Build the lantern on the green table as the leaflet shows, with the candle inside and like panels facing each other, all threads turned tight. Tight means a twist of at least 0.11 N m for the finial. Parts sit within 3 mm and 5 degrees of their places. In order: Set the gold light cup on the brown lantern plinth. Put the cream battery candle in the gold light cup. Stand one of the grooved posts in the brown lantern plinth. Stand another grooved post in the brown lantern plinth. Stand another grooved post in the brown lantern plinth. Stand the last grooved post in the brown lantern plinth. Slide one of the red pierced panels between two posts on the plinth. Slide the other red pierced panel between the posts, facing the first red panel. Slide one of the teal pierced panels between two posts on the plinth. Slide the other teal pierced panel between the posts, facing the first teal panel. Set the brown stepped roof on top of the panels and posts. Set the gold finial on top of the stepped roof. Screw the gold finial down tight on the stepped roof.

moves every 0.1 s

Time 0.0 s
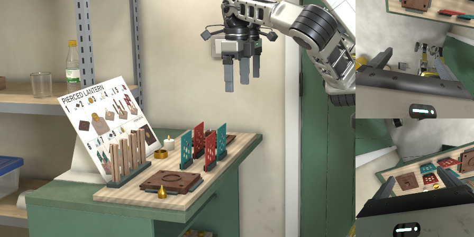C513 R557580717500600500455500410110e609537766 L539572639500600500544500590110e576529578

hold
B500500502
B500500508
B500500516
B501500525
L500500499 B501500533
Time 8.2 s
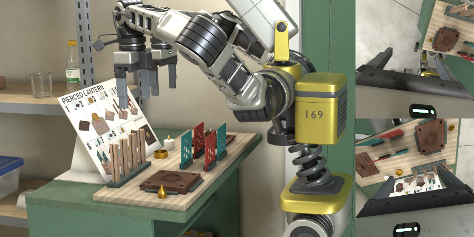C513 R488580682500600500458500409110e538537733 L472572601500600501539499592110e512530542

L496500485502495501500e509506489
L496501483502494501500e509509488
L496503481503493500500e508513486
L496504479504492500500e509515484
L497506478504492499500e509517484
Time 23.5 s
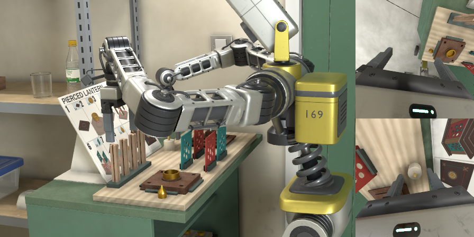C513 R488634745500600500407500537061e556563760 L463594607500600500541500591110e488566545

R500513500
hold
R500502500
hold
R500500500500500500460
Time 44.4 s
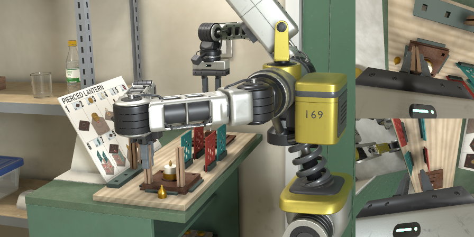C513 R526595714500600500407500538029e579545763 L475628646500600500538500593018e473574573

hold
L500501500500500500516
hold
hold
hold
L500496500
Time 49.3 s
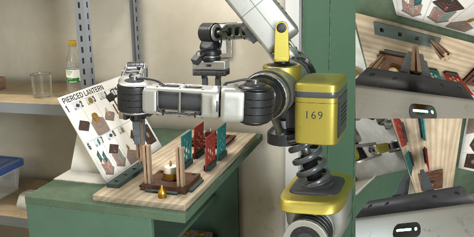C513 R526595714500600500407500538029e579546762 L470619679499600500538500593018e471569608

L542496475e496494480
L544499474
L545501474
L545502475
L544502475
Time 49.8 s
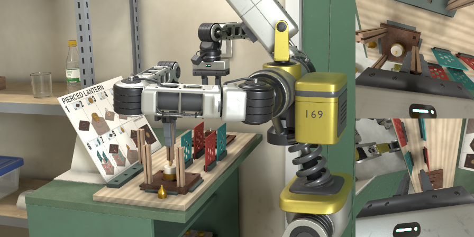C513 R526595714500600500407500538029e579545763 L493618667499600500538500593018e470568599

L542503476
L534506480
L525509486
L514511492
L506510497
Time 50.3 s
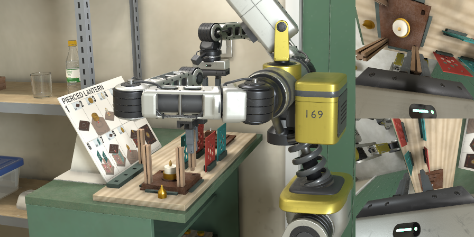C513 R526595714500600500407500538029e579545763 L507622659499600500538500593018e470570598

L502506499500500499500
hold
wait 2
L500500501
L500501501
L500503500
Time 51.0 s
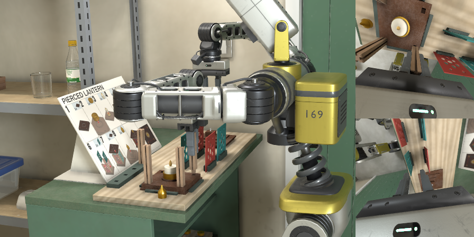C513 R526595714500600500407500538029e579545763 L508624659500600500538500593018e470571598

L500504500
L499505500
L500505500
L500505500
L500505500
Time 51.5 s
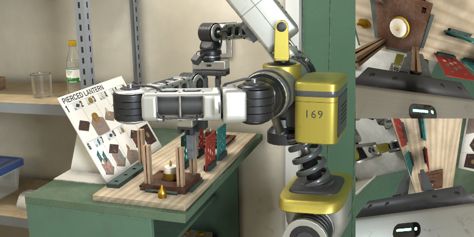C513 R526595714500600500407500538029e579545763 L508626659500600500538500593018e470572598

L500505500e500499500
L500505500
L500504500
hold
L500500500
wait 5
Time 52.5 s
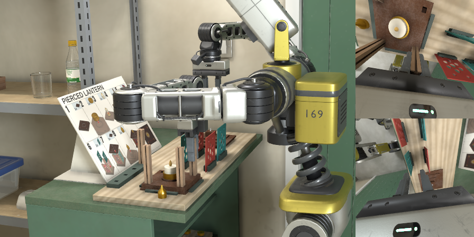C513 R526595714500600500407500538029e579545763 L508628659500600500538500593018e470572598

L500500500500500500516
hold
hold
hold
L500499500
L500493500
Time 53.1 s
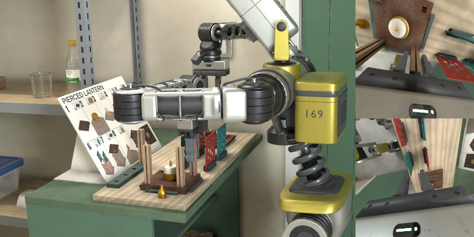C513 R526595714500600500407500538029e579545763 L508628659500600500538500593034e470572598

L500484500
L500471500
L499461500
L498459502
L494464506
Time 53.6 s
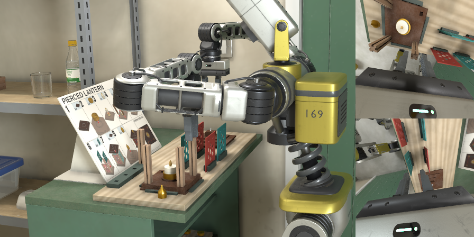C513 R526595714500600500407500538029e579545763 L507610660500600500538500593034e470564598

L484473517
L473482528
L466490535
L464495537
L464497537
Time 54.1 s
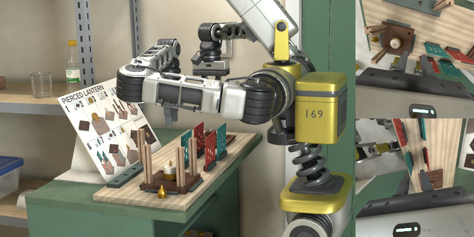C513 R526595714500600500407500538029e578545763 L491603675501600500538500593034e472561606

L464497537
L464497537e509496527
L464498537500500501503e512495530
L466501535e513499530
L471506530e513502529
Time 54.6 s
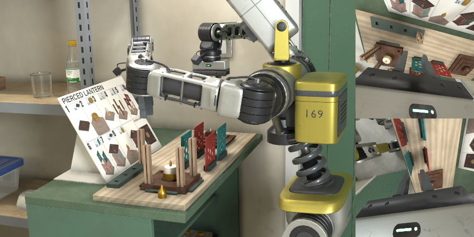C513 R525595714500600500407500538029e578545763 L472602693501600499538500593037e477559621

L481514520e509505518
L491520510
L496519503
L499513501
L500507500
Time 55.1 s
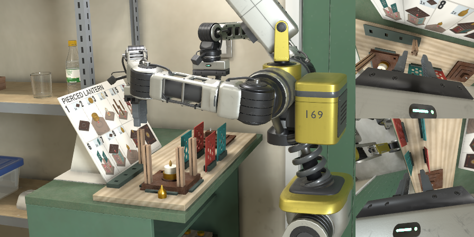C513 R526595714500600500407500538029e579545763 L468609697500600500538500593037e478563627

hold
hold
L500501500
L500507500
L499514500
L499524500
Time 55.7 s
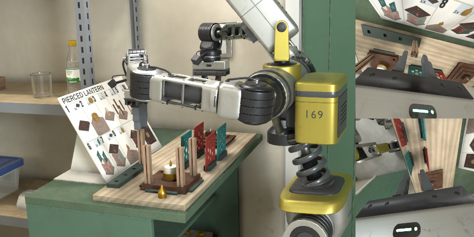C513 R526595714500600500407500538029e579545763 L468613697500600500538500593037e478565626

L500531500
L500532500
L500528500
L500521500
L500513500
